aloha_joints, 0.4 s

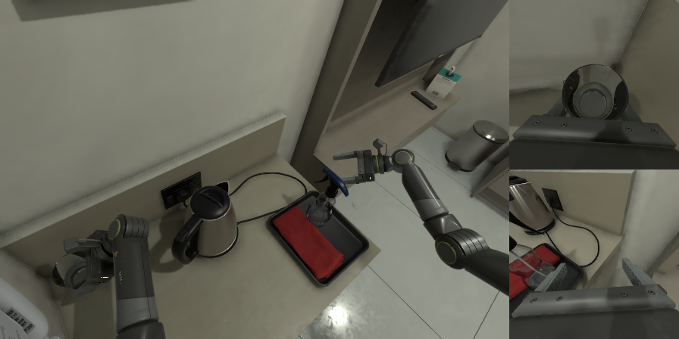R joints 51 3 52 60 -72 -66, 714 10 839, 26 82 -50, 95 -31 0, 105. L joints 13 61 70 14 -92 89, 401 772 816, -18 68 -71, 97 26 0, 77. Torso joints 621. Camera 148 446 1531, 63 -15 -76, -10 -99 11
[0.229, 1.070, 1.221, 0.248, -1.609, 1.547, 0.70, 0.882, 0.044, 0.899, 1.055, -1.251, -1.152, 0.96, 0.621]

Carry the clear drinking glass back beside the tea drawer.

[0.216, 1.016, 1.164, 0.199, -1.537, 1.558, 0.66, 0.882, 0.044, 0.899, 1.056, -1.251, -1.153, 0.96, 0.621]
